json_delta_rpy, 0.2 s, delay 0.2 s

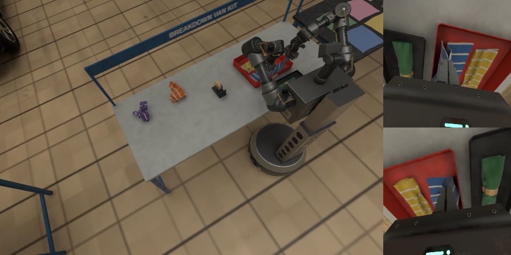R 436 -150 127, 11 1 -99, -99 -6 -11, 2. L 424 67 137, 11 0 -99, 99 6 11, 1. Base. Camera -370 970 1407, 44 -12 -89, -44 -90 -9

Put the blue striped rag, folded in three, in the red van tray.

{"right": {"position": {"x": 9.7, "y": 0.9, "z": -11.5}, "rotation": {"roll": 0.0, "pitch": 2.7, "yaw": -0.3}, "grip": 0.05}, "left": {"position": {"x": 11.8, "y": 1.1, "z": -12.1}, "rotation": {"roll": -0.2, "pitch": 2.9, "yaw": -0.5}, "grip": 0.00}}
